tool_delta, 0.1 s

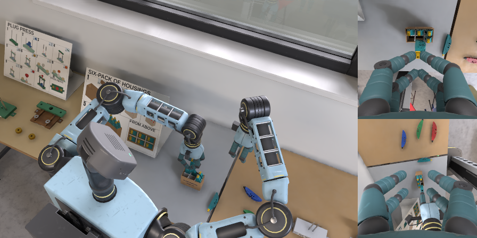R 231 930 637, 0 100 0, -56 0 -83, 35, tips 18 -26 130, 19 25 131, -19 25 131, -19 -25 131. L 66 1093 695, -1 100 0, 91 1 -42, 3, tips 19 10 131, 19 -9 131, -19 -4 131, -19 7 131. Base. Camera 1290, 2 77 64, 100 -2 0

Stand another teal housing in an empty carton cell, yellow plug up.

R500500500500500500501t500500500i500500500m500501500r500500500 L500500503500500500497t500493498i500512495m500512494r500489495 B500500500
